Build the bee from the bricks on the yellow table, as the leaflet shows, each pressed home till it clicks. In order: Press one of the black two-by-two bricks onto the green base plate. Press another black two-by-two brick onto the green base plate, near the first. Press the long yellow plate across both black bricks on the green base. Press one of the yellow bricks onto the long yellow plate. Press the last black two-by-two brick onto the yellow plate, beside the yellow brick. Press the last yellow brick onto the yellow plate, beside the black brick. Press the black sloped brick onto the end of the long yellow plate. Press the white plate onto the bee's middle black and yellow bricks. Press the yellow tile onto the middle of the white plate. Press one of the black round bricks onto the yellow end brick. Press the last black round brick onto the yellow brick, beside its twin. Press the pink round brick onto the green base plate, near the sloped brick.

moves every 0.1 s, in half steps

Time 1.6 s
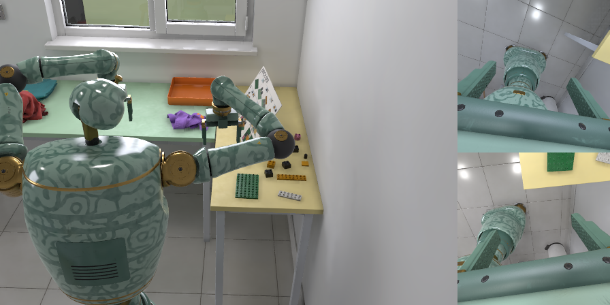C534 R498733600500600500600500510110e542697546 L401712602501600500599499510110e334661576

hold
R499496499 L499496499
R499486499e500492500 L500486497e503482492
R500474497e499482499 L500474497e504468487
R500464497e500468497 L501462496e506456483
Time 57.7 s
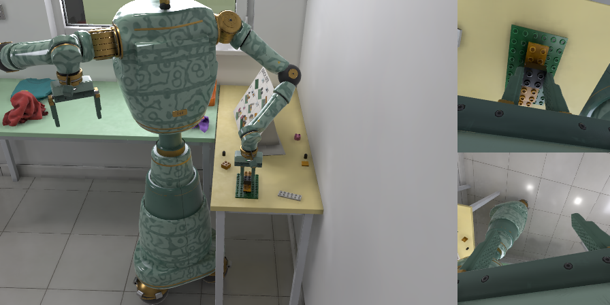C534 R389683550500600500409500460110e332648588 L526797630500600500400500507030e564698671

L502502506500498500500
L503504510
L501504510
hold
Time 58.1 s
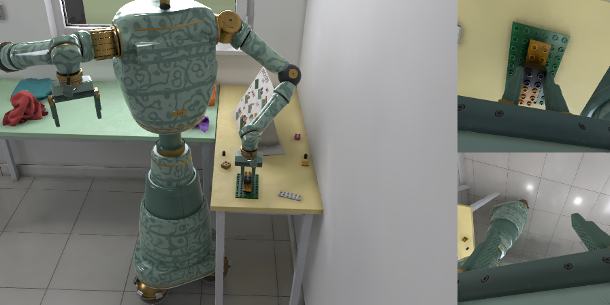C534 R389683550500600500409500460110e332648588 L526797631500600500400500506030e564698672

L501502502
L502504499
L500506500
L500506500501500502500
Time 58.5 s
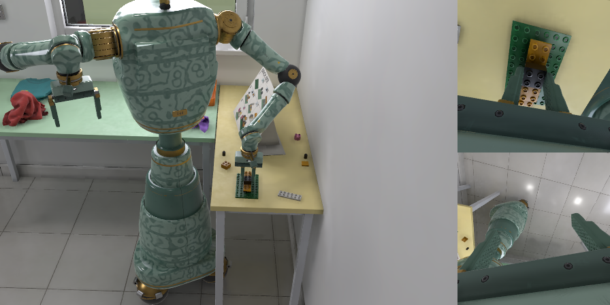C534 R389683550500600500409500460110e332648588 L526798631500600500400500506030e564699672

L500508500
L501512502
L501516502
L498516501
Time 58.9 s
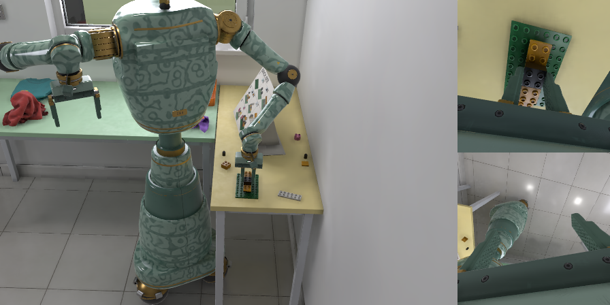C534 R389683550500600500409500460110e332648588 L526799631499600500400499506030e564699672

L498516501
hold
L499510502
L501502502
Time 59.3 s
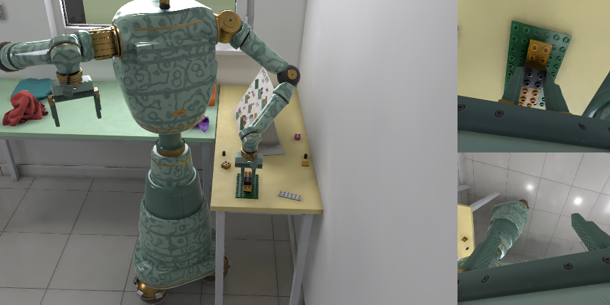C534 R389683550500600500409500460110e332648588 L526799631499600500400499506030e564699672

L501500502
hold
hold
hold
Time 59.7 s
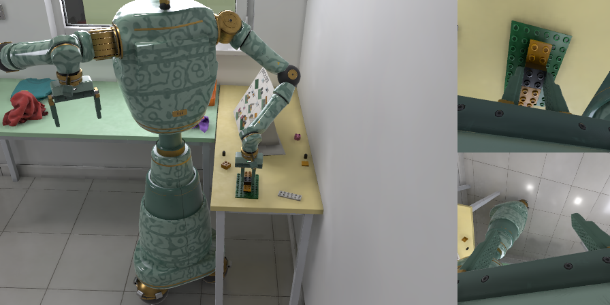C534 R389683550500600500409500460110e332648588 L526799631499600500400499506030e564699672

L498500501500500500512
hold
L500498500
L500488500
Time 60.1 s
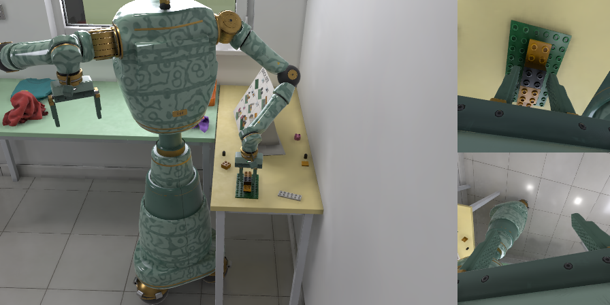C534 R389683550500600500409500460110e332648588 L526799631499600500400499506042e564699672

L500474500500500500513
L493462512500508500500e516478504
L483456532500518500500
L466464561500526500500
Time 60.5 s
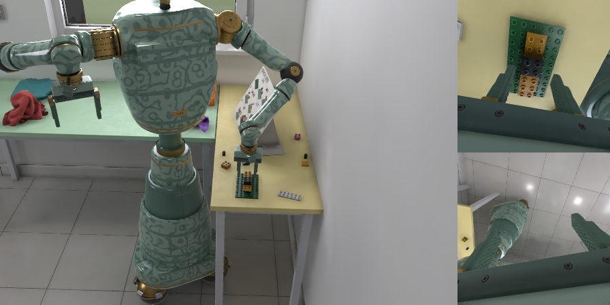C534 R389683550500600500409500460110e332648588 L524792634499600500401499512055e567695674

L454478583502534499500
L446494596502538499500
L442502597500538500500
L445512592500536500500
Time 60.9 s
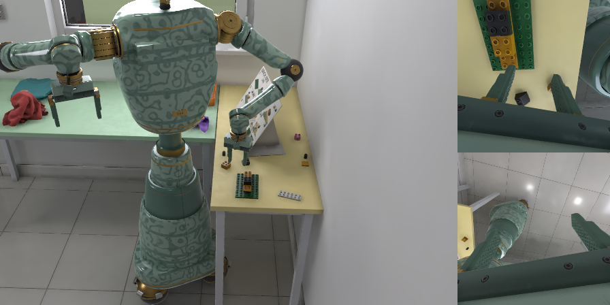C534 R389683550500600500409500460110e332648588 L514790652500600500407500537055e567697681

L450520584500534500500e484526517
L460526569500528500500
L467528556500524500500
L480528536500518500500
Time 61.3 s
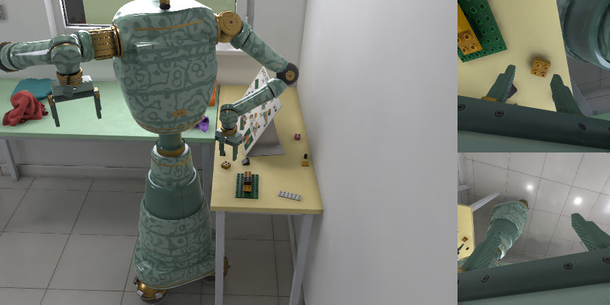C534 R389683550500600500409500460110e332648588 L505795667500600500417500556055e564703684

L489524518500512500500
L496516507
L499506502500502500500
hold
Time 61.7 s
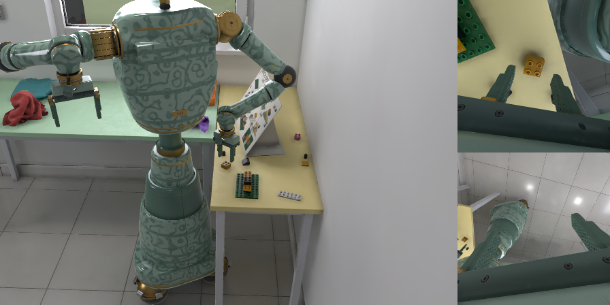C534 R389683550500600500409500460110e332648588 L504798670500600500420500560055e562705684

hold
L500514500
L502528499500502500500
L500534500
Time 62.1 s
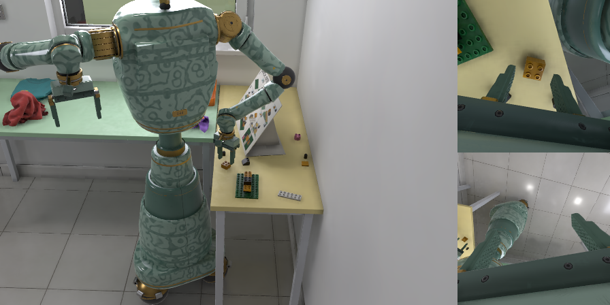C534 R389683550500600500409500460110e332648588 L504802669500600500421500561055e561706684

L498532501
L500528500
L500520500
L500510500
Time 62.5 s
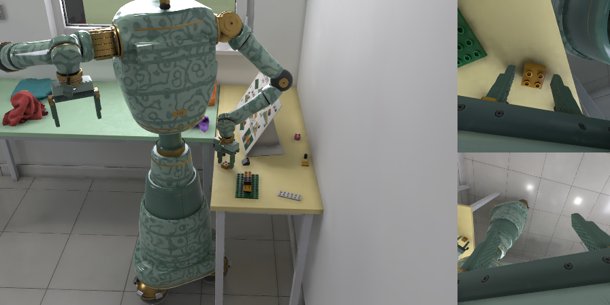C534 R389683550500600500409500460110e332648588 L504807669500600500421500561055e559709683

hold
hold
L501500502500500500460
L501500502500500500460
L500500500500500500460
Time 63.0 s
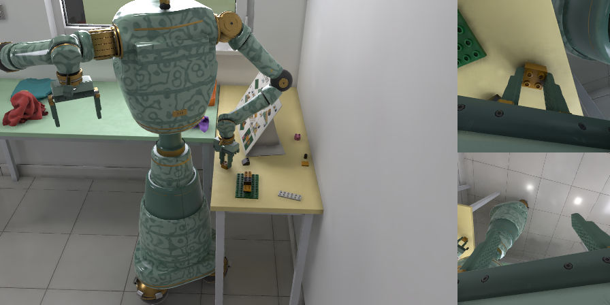C534 R389683550500600500409500460110e332648588 L504808669500600500421500561030e558709683

hold
L500496500
L500486500500498500500
L503474495500494500500e512486498
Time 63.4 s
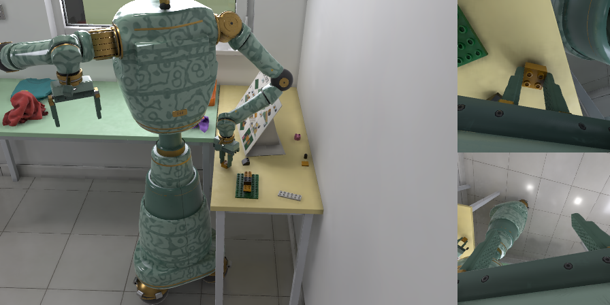C534 R389683550500600500409500460110e332648588 L504806669500600500421500561030e559708683

L510460478500488500500e519478494
L519452459500482500500e525470492
L529448437500474500500e525464486
L538450419500470500500
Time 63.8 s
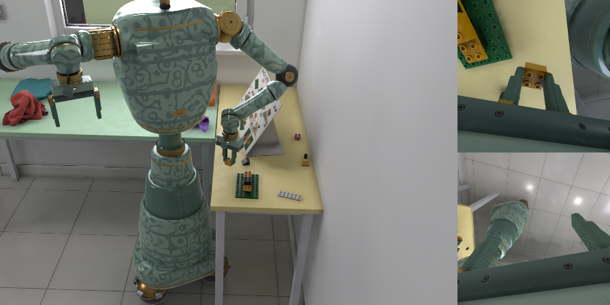C534 R389683550500600500409500460110e332648588 L508796659500600500412500548030e563703682

L543456407500468500500
L545464401500468500500
L546474398500468500500
L546482398500468500500
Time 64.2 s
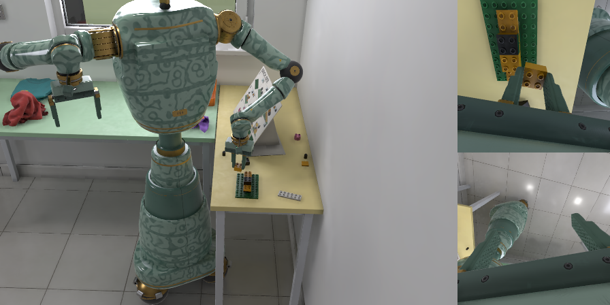C534 R389683550500600500409500460110e332648588 L518789639500600500403500526030e566696676

L542492404500472500500e497486455
L539504415499474498500e493494456
L530520434498478499500e485506465
L519534459498482501500
